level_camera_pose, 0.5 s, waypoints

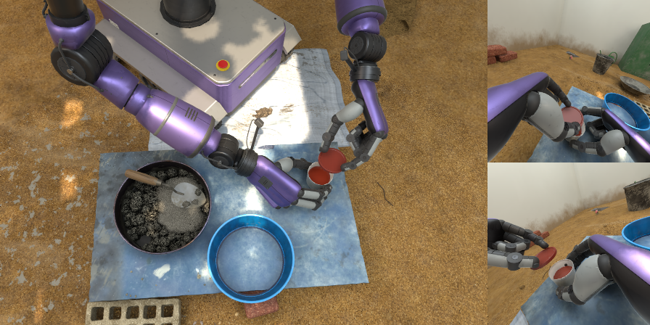R 253 1111 434, 78 55 31, 41 -7 -91, 68, tips 27 33 218, 41 130 219, 11 125 219, -18 75 98, -39 74 89. L 298 995 466, -56 65 -51, -67 0 74, 36, tips 27 -40 217, 27 -125 219, 11 -79 109, -18 -75 98, -39 -74 89. Camera 1242, 1 91 41, 100 -1 0
R563778358578555531541493409068t500500500i500500500m500500500r500500500l500500500 L574749366444565449433500574036t500500500i500500500m500500500r500500500l500500500

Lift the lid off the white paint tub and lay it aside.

R563778359578555531541493409054t502531493i499487498m499484496r500501500l501500500 L576756383451572451430500571021t502475494i503525494l501500500
